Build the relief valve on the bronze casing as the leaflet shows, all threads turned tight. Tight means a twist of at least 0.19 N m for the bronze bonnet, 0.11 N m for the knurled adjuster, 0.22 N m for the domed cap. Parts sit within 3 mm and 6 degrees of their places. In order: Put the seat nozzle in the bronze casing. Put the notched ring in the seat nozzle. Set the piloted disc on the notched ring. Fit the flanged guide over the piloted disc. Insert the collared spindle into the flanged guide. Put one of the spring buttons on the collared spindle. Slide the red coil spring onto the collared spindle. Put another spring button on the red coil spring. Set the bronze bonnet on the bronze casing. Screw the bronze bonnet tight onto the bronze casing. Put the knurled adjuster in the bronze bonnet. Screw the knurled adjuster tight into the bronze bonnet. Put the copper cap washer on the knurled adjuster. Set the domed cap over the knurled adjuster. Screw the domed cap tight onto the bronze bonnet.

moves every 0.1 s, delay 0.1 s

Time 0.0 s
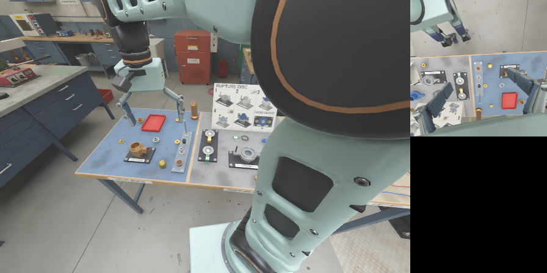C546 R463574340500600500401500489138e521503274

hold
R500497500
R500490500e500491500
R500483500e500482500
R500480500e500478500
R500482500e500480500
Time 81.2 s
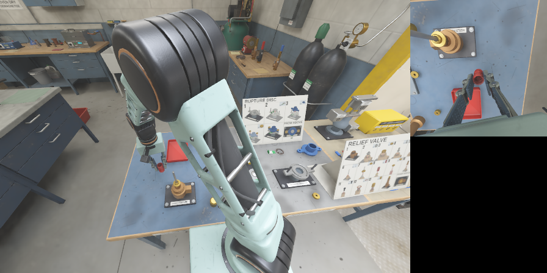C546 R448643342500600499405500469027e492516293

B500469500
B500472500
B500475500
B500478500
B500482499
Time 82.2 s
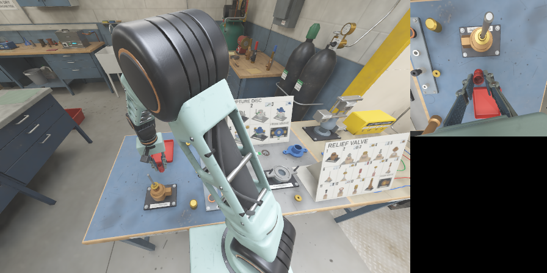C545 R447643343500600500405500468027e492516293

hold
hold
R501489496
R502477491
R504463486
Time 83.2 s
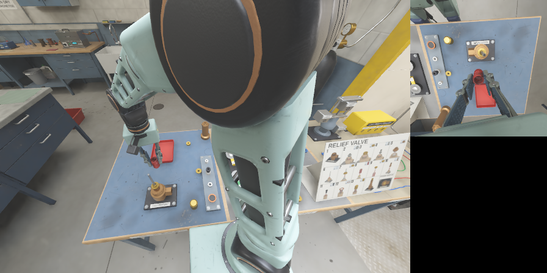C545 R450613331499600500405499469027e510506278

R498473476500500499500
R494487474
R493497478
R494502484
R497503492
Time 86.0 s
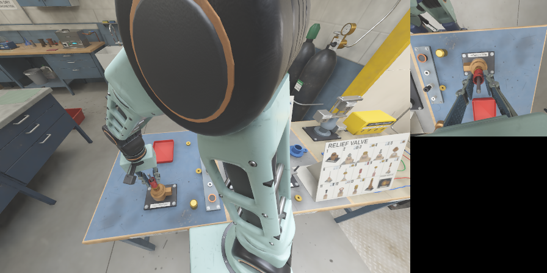C545 R447634319500600500405500469027e503508280

hold
R500502500500500500511
hold
hold
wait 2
R500500500
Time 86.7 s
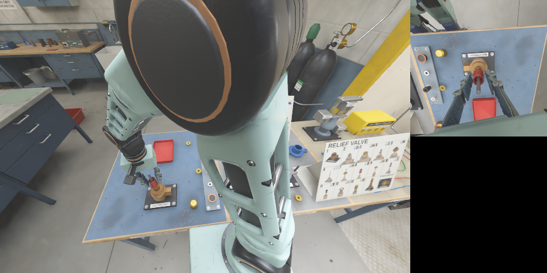C546 R447634319500600500405500469038e503508280

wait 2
R500490500
R500478500
R500468500
R500462500
R500464500
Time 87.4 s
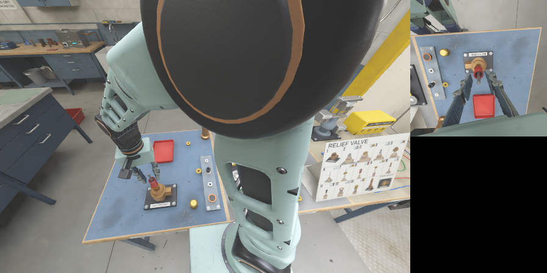C545 R447622319500600500405500469038e509506276

R501468501500499500518
R505475507500496500500
R509480516500492500500
R517489526499486499500
R523500531500482499500
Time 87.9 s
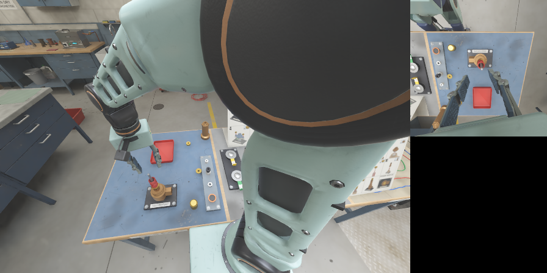C545 R451609325500600500410500457056e515504275

R528515530500479500500
R530527526500476500500
R530536523500474500500
R529540520501474500500
R528540517501475500500
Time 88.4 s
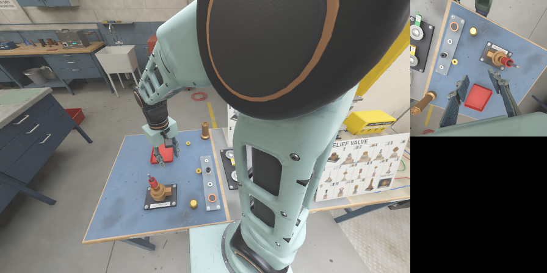C546 R467624339500600499437499422056e513506281

R529541516501475500500e489507518
R528542516501475500500
R527541515501475500500
R528541516501474499500
R527540516501475500500
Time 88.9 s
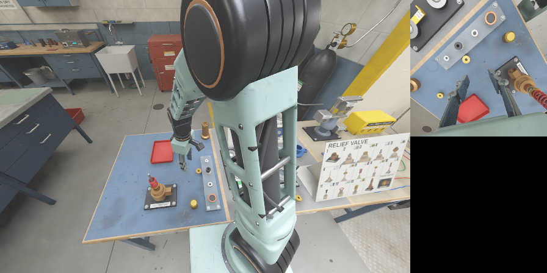C545 R482646347500600500480500402056e508511295

R523535513500479500500
R519529510500483500500
R513520508501488500500
R509513505501493500500
R505507502501496500500
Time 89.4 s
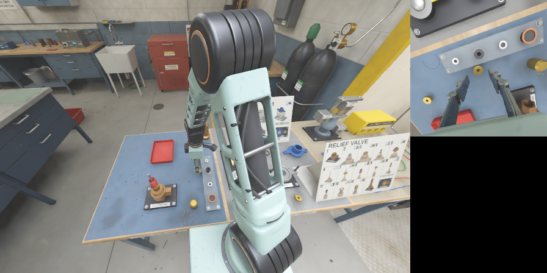C546 R492660353500600500508500400056e509517308

hold
hold
hold
hold
R500509500500500500492
R500518499
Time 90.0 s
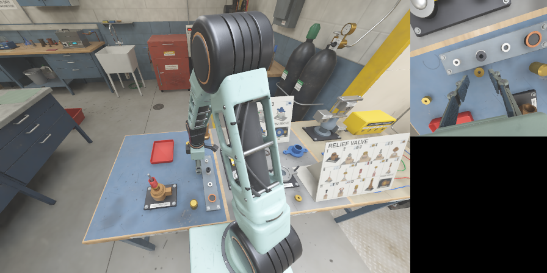C545 R492661353500600500509500400056e508518309

R500520499
R500516499
R500509499
hold
hold
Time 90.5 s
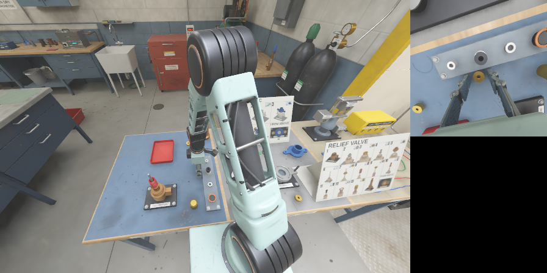C546 R492669352500600500509500400048e506521314

R500499501500500500472
hold
R500500500
hold
hold
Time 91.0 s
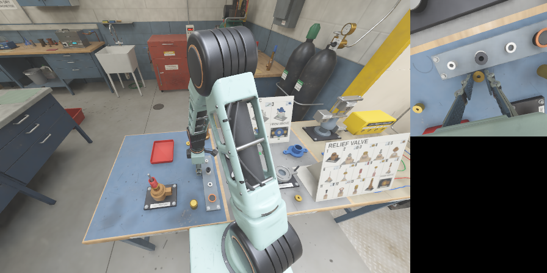C546 R492669352500600500509500400031e506521314

hold
hold
hold
R498489499500502500500
R494476497500504500500
R486464493500507500500
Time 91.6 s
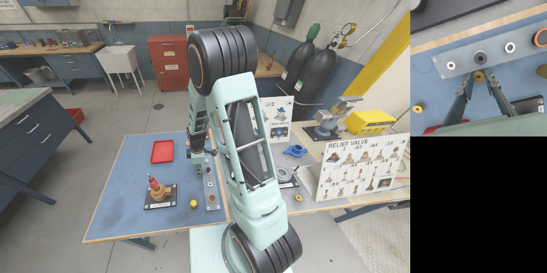C546 R491666352500600500508500400031e507519310

R478459489500509500500
R473458487499510499500
R470457486499510500500
R470457485499511500500
R471458484499511500500
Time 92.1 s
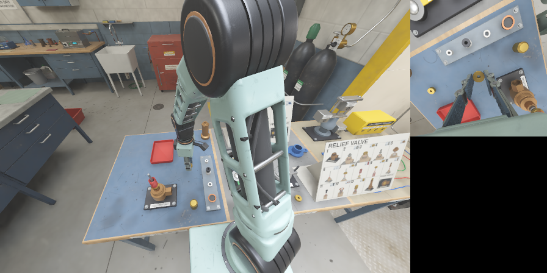C546 R478643346500600501490500401031e509509291

R469457484500512500500
R469458484500512500500
R469459483499511500500
R468459483499511500500
R468463481499511500500
